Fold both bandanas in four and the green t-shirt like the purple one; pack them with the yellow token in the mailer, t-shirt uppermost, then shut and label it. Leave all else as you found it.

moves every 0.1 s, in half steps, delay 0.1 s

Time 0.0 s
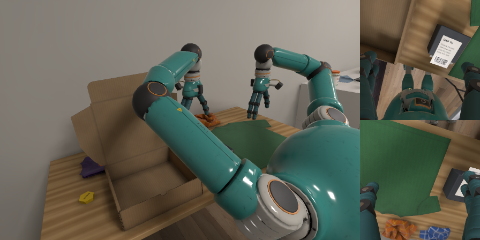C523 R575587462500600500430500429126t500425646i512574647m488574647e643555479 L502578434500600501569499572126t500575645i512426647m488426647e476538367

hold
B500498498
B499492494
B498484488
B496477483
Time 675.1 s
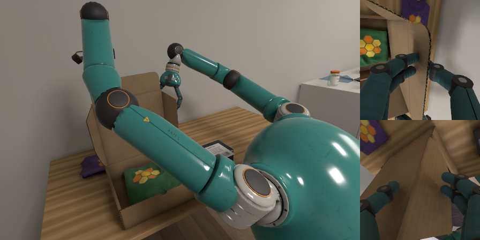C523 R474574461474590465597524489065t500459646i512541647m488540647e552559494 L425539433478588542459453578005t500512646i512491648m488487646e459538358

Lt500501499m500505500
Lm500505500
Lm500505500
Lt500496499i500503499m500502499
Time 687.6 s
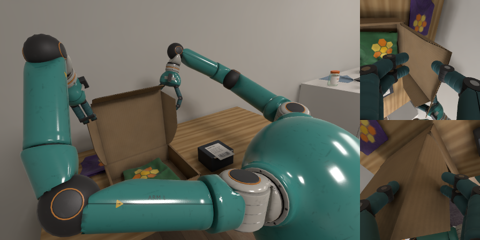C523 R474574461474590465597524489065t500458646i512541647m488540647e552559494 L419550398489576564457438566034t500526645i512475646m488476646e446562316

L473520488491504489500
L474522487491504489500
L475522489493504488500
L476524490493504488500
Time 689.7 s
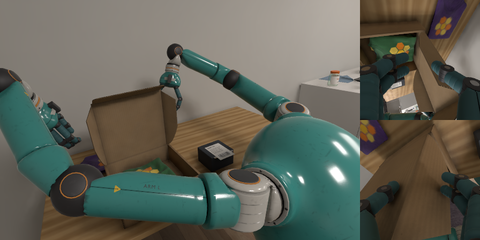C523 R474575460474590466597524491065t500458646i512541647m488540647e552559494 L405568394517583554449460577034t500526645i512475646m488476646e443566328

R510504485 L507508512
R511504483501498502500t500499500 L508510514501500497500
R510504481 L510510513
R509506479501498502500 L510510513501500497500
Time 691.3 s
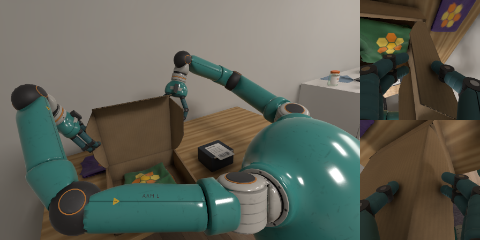C523 R479581442471589465596527489065t500458645i512541647m488541647e554561496 L415579403522581555447462576034t500527645i512475646m488475646e442573324

R502514478499504503500 L518520488t500499500
R502516478 L517518486t500499501
R503516480499502503500 L516518487497500499500
R504516482499502503500 L515520489t500500501
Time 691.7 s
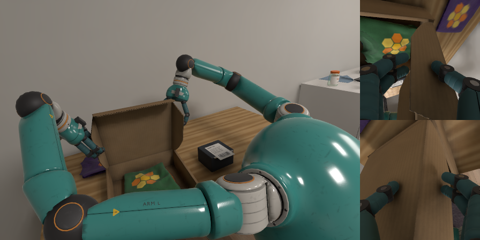C523 R480584438468588466595529486065t500458645i512541647m488541647e554562496 L418582400522581555447463576034t500526645i512475646m488475646e443575317

R504516486499504503500 L511518491
R505514488 L509516491499502498500
R506512490 L507512492
R503508494m500500499 L504510495
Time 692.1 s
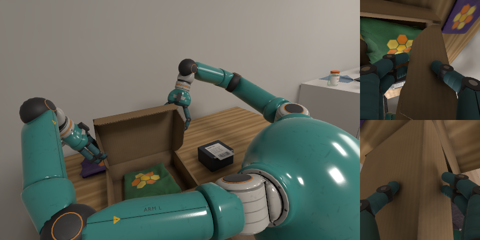C523 R481587434466588466594531484065t500458645i512541647m488541647e554563497 L421586397523581554447464577034t500526646i512475646m488475646e444576313

R503504496500502500500 L503506498
L502504499
R500502500m500499500
Lt500499499
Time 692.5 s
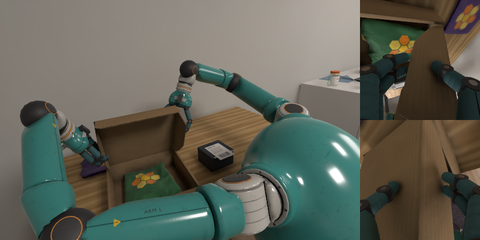C523 R481588433466588466594531484066t500458645i512541647m488541646e555563497 L421588397523581554447464577034t500527646i512475646m488475646e444576312

hold
Rm500499501 L500500500500502500500
R498500497 L499502498501510502500
R495500496502500499500 L501504497503516505500
R494500497504500500500m500498500 L501504497503520505500
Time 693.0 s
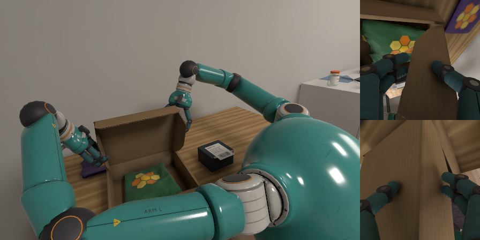C523 R481588433466588466594530484066t500458645i512541647m488542647e554563497 L421588396524581553450464578035t500527645i512475646m488475646e444577312

R494500497504500500500 L501504497503522505500t500498500
R494500497503500498500 L501504497505524504500
R494500497503502498500m500497500 L501504497505522504500
R494500497 L501504497505522504500t500498500
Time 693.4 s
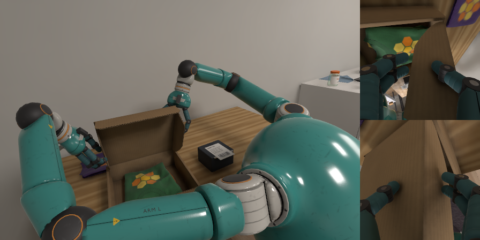C523 R480588433466589469594530484066t500459645i512541647m488542647e552562496 L421588396529581551463460584034t500527645i512475646m488475646e444578314

R495500496504500500500m500496500 L501504497503522505500
R495502496503500498500t500499500 L501506497503520505500
R494502494 L502508495506518506500
R495504491499500498500m500495500 L502508495507518505500
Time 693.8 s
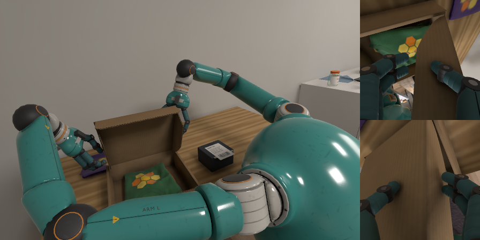C523 R479588432467590471594529484066t500459645i512541647m488542647e551561494 L421589395533581549478456587033t500525645i512475646m488475646e443579316

R495504491 L502508495507518505500
R495504491499498498500 L503508496506518506500t500501500
R493502492498498497500m500495500 L503508496506516506500
R492502490500500496500 L500508496505516504500t500502500
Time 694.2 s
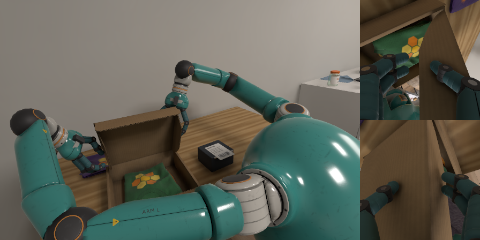C523 R478588431468590471595528484066t500458645i512541647m488542647e549561493 L421591394536580549491451587032t500524645i512475646m488475646e443580316

R494504490 L500508496505516504500
R500506491499500498500 L502510495504512503500
R502508492 L503510494503506501500t500503500
R501508490499500498500m500494499e499498498 L503510494t500503501
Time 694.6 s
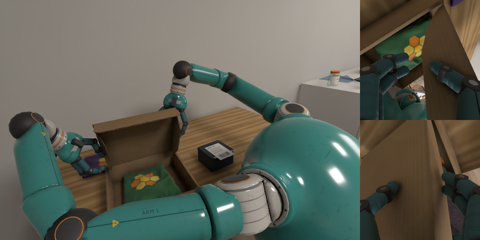C523 R478589429470591470595526484066t500458645i512541647m488542647e548561492 L421593393539579547501448586032t500525645i512475646m488475646e443581316

R501510490e498494497 L503510494501502502500
R503510489498502497500 L502512492501504502500
R503510489t500501501 L502512492
R503510489 L502512492500504500500
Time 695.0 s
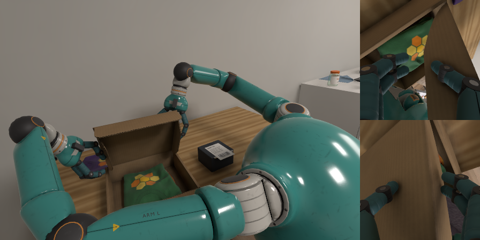C523 R478590428470591470595526483066t500457645i512541647m488540646e548561492 L422595391539579547503447585034t500526645i512475646m488475646e443582314

R504508491m500496500 L502510492
R504510491498500497500t500502500 L503512494
R503510489498502497500t500503500 L503512494501502502500
R501510490m500497500 L503510494503504501500
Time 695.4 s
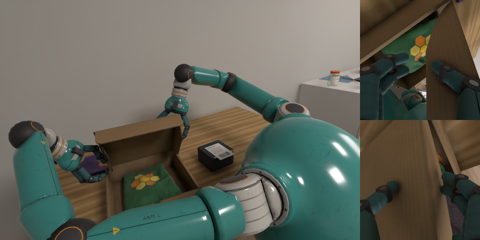C523 R479591426471591470595525482066t500456646i512541647m488540647e547561492 L423597389540579547505447585034t500526646i512475646m488475646e444583311

R502508492 L503510494
R502506495t500503500 L503506496500502500500
hold
Rt500504500 L500502500
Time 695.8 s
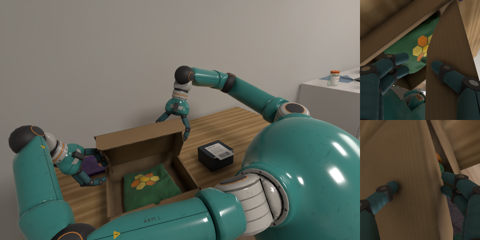C523 R479592424471591470595524482066t500457646i512541647m488540647e547562492 L423599388541578547507446584034t500526646i512475646m488475646e444583310

hold
hold
R501504497m500497499
L502502499497502499500
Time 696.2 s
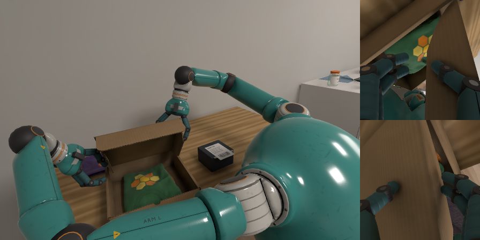C523 R479593424471591470595524482066t500457646i512541647m488540647e547562492 L423599388541578547507446584034t500526646i512475646m488475646e444583310

R501506493t500504499 L501504497
R501510490m500497500 L502506495496502497500
R500512488 L502508495495502498500
R501512490t500504500 L502510495495504498500
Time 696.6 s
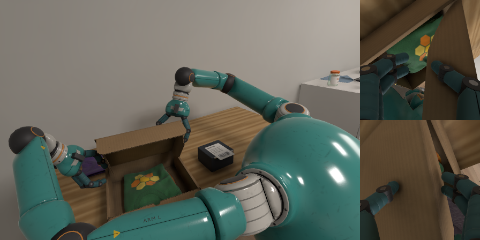C523 R480594423471591469595524481065t500458645i512541647m488541646e547562492 L423600387542579544507448585034t500526646i512475646m488475646e444584310

R503514489 L502512495495504498500
R503514489 L502512495495504498500
R502514492499502498500t500503501 L502512495495504498500
R502516492500502500500t500502501m500495500 L502514495495504498500
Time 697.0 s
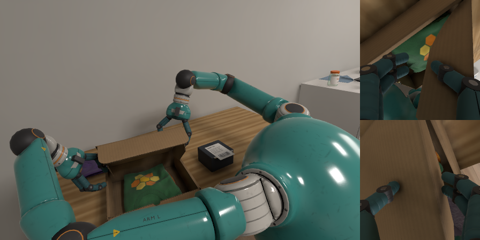C523 R480596421471591470595525481065t500459645i512541647m488542647e546563491 L423603386544580540509452587033t500526645i512475646m488475646e444584311

R502516492 L500516496495502498500
R502516492501500502500 L500516496495502498500
R503516494 L499518494495504498500t500503500
R502516495500502500500m500494499 L499518494495504498500
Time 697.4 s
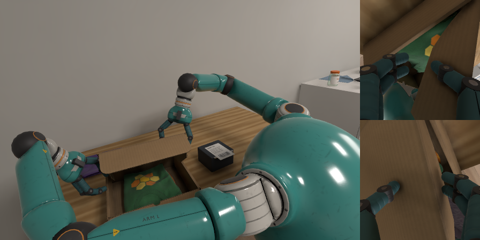C523 R481598419469590470595527481065t500459646i512541647m488542647e546564492 L424606384546581536510455589033t500526645i512475646m488475646e444585312

R502516495500502500500t500502500 L497518495495502498500t500503501
R502514495501502502500 L498518497495502498500
R501512497t500501500m500494500 L501514497
R500508500 L502508499
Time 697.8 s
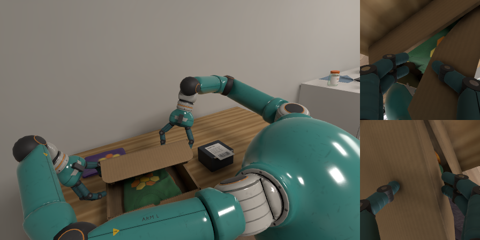C523 R481601418467590471594529481065t500459646i512541647m488542646e546565492 L423610383548582532511458590035t500527646i512475646m488475646e443586313

hold
Rm500494499 Lt500501500
hold
Rm500494499
Lt500501500
R498504501m500494500 L500502500t500500501
R498504501498500501500 L500504500t500499500
R498506501 L501508497
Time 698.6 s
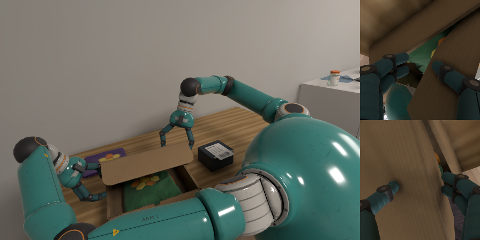C523 R482602418467590471594528481065t500458646i512541647m488541646e546565492 L423610383548582532511458590035t500527646i512475646m488475646e443586312

R497508499501502502500 L503510496
R499510498501502502500 L502508495
R501512497501500502500t500501500 L499506494t500501500
R501512497499500503500m500493499 L493504492
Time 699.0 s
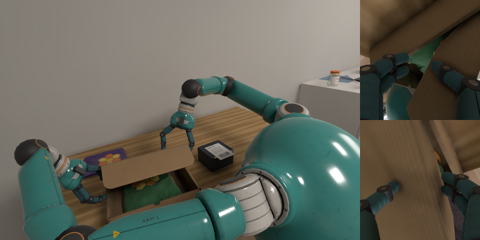C523 R482603417465589471593530480065t500458645i512541647m488541647e546566492 L424612382548582532511458590034t500526646i512475646m488475646e444587311

R501512497501500502500 L489502492
R502512499501500502500 L489500492
R503514501501500502500 L489500492
R504514503501500502500m500495500 L489500492
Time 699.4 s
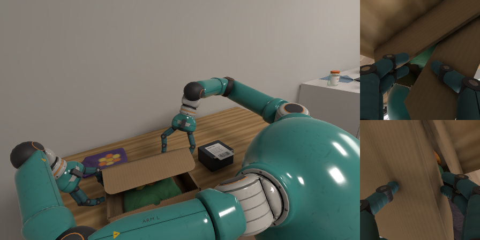C523 R482605416463588471593533481065t500457645i512541647m488540646e546567493 L422612380548582532511458590033t500526645i512475646m488475646e444587311

R505514502e506496503 L489498492
R505512502501500502500m500496500e505496502 L492496493
R504510500t500503500 L491496491
R504512500501498502500t500504500m500497500 L489494492
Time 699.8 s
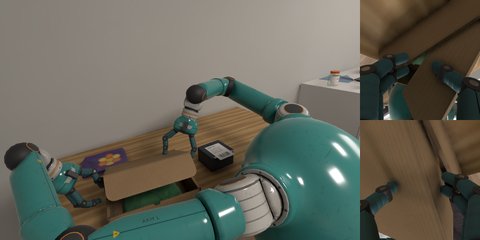C523 R483607416461588471592535482066t500456645i512541647m488539647e547567494 L420612379548582532511458590034t500526646i512475646m488475646e444587312

R507512501 L490492494
R507510501t500505500 L493492495e499488503
R504508500503500501500m500497500 L493494495e497484504
R502506499t500506500 L494496497e497488504
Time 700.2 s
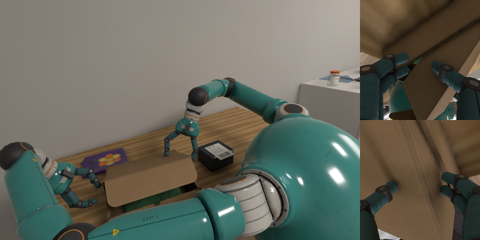C523 R485609416461587471592536483067t500456646i512541647m488540647e548568494 L418611377548582532512458590034t500527646i512475646m488475646e443586312

R502506499500500500500m500498500 L496498497e500492500
Rt500506500 Le501492497
Rt500506500m500499500
Rt500506500
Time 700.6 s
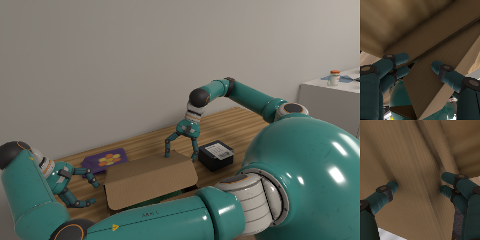C523 R485610416460587472591537483066t500457646i512541647m488539647e548568494 L417610377548582532511458590034t500527646i512475646m488475646e444583312

hold
Rm500500499 Lt500504500i500495500m500495500
L500498500498500501500t500513500i500487500m500487500
L500496500t500520500i500479500m500479500
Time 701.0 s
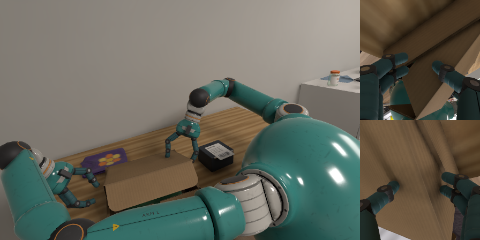C523 R485610416460587472591537483064t500459646i512541647m488539646e548568494 L417610377548582532511458590039t500529646i512472646m488473646e444583312

Rm500501500 L502494499498500501500t500518500i500482500m500481500
Rt500504499 L501490497498498501500m500488500
Rm500501501 L501486497497496502500
L501482497497494504500
